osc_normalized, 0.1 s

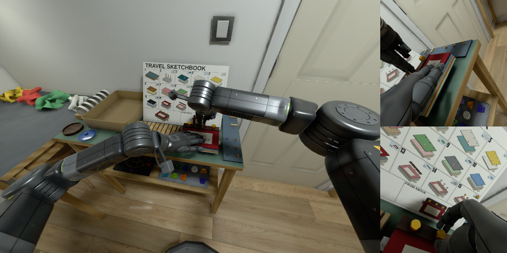R 596 -11 881, 1 4 -100, 96 -29 -1, 17, tips 14 30 125, 24 62 125, 7 63 125, -10 41 60, -22 40 54. L 453 55 832, 9 -8 -99, -67 73 -12, 30, tips 56 -104 75, 27 -143 96, 4 -153 102, -18 -145 98, -40 -123 85. Base. Head 4 33. Camera 171 7 1258, 73 6 -68, 7 -100 -1

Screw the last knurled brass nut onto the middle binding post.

[0.001, -0.002, -0.003, -0.001, -0.010, 0.317, 0.56, 0.000, 0.000, 0.000, 0.000, 0.000, 0.000, 0.000, 0.000, 0.000, 0.003, -0.002, 0.007, 0.000, 0.000, 0.000, 0.000, 0.000, 0.000, 0.000, 0.000, 0.000, 0.69, 0.000, 0.000, 0.000, 0.000, 0.000, 0.000, 0.000, 0.000, 0.000, 0.000, 0.000, 0.000, 0.000, 0.000, 0.000, 0.000, 0.000, 0.000, 0.000, 0.000]
